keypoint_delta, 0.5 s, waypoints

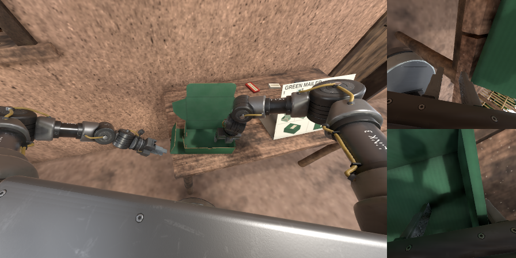R 169 635 372, -2 98 19, 100 2 1, 80. L -168 658 309, 71 70 1, 70 -71 1, 30. Base. Head 8 55. Camera 651, 0 82 58, 100 0 0

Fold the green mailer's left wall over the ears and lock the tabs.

R499512500502503500511497500 L522503501500498499500499499 B500500500 E499500
